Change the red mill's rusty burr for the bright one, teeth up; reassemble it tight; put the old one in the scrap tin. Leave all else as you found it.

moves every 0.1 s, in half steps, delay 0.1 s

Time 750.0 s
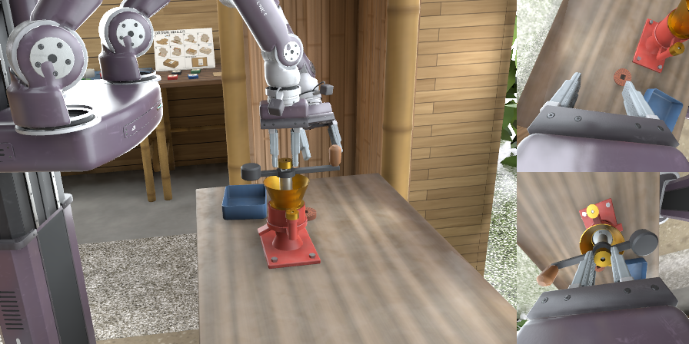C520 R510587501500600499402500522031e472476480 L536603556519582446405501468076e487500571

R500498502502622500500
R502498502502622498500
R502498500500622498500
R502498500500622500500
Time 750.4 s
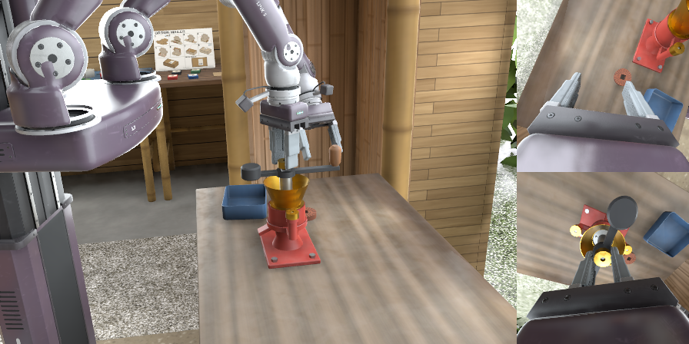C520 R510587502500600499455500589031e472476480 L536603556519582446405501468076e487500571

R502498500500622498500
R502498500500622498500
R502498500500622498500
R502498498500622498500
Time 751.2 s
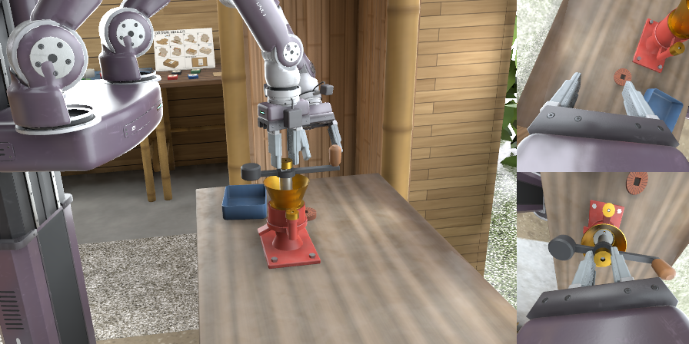C520 R510587502500600500596500527031e472477480 L536603557519582446405501468076e487500571

R500498498500622500500
R500498498500622500500
R500498498500612500500
R500498498500572500500
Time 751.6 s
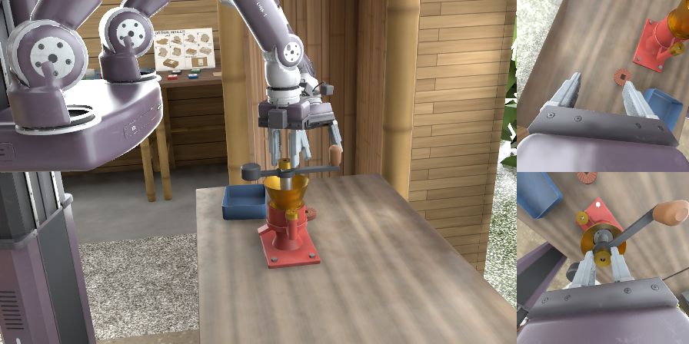C520 R511587502500600500582500443031e472477480 L536603556519582446405501468076e487500571

hold
hold
R498498498500500500500
hold
hold
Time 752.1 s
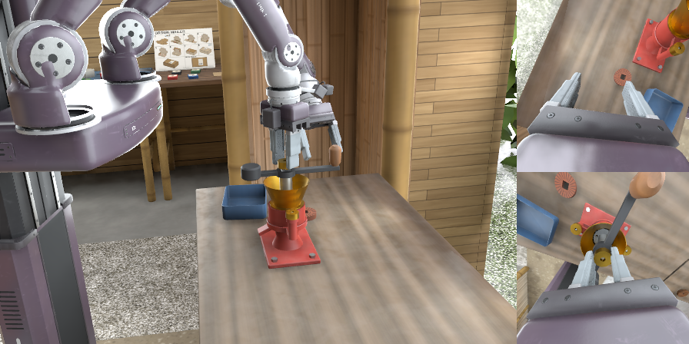C520 R511587502500600500568500426031e472477480 L536603556519582446405501468076e487500571

R498498498500450500510
R498498498500402500500
R498498498500380500500
R498498498500378500500
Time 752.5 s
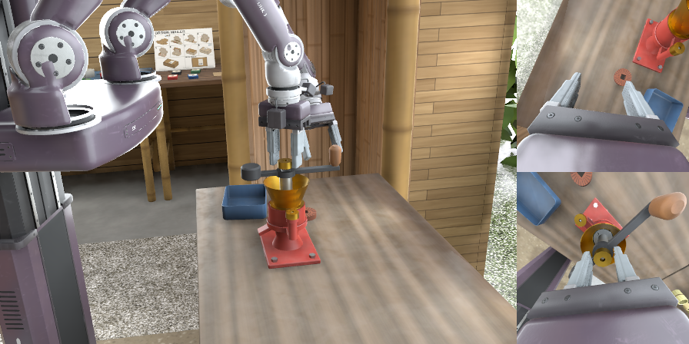C520 R511587502500600500593500463041e472477480 L536603556519582446405501468076e487500571

R498498498500380500500
R498498498502380500500
R498498498502380500500
R498498498500380500500
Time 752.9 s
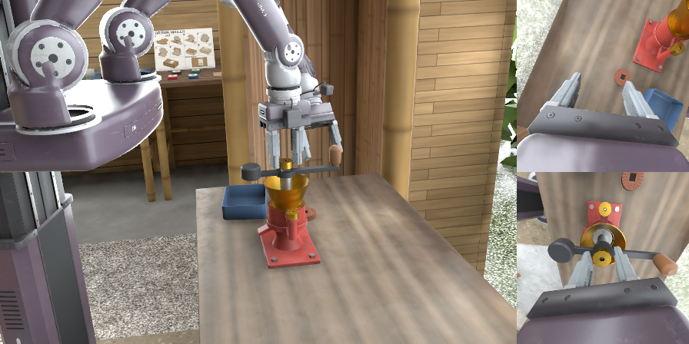C520 R511587502500600500587500549041e472477480 L536603556519582446405501468076e487500571

R498498498500378500500
R498498498500380500500
R498498498500380500500
R498498498500378500500
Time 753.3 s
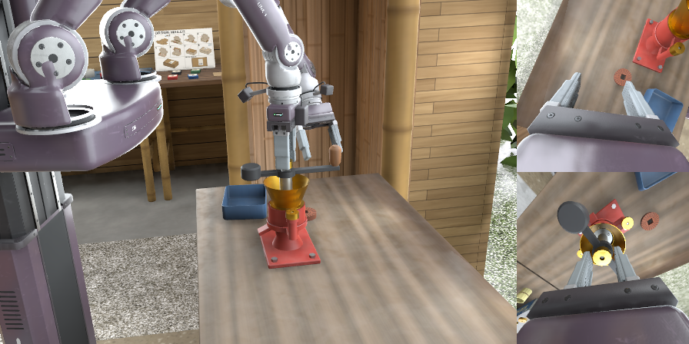C520 R511587502500600500507500600041e472477480 L536603556519582446405501468076e487500571

R498498498502380500500
R498498498502380500500
R498498498500380500500
R498498498500378500500
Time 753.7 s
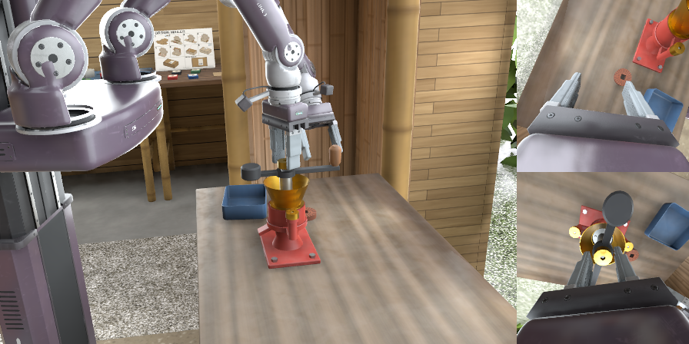C520 R511587502500600500435500576041e472477480 L536603556519582446405501468076e487500571

R498498498500378500500
R498500498500380498500
R498500498500380498500
R496498498500380500500
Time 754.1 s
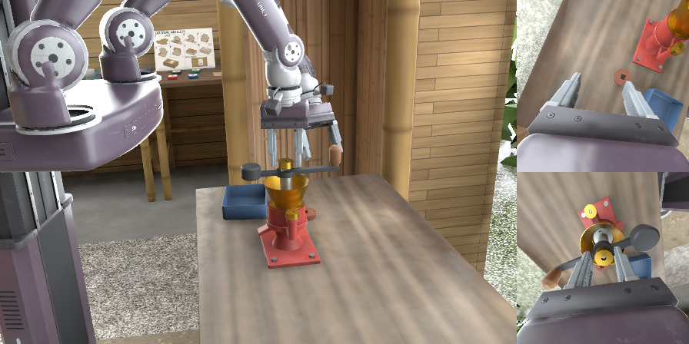C520 R511587502500600500401500487041e472477480 L536603556519582446405501468076e487500571

R496498498500380500500
R498498498502380500500
R498498498500378500500
R498498498500378500500
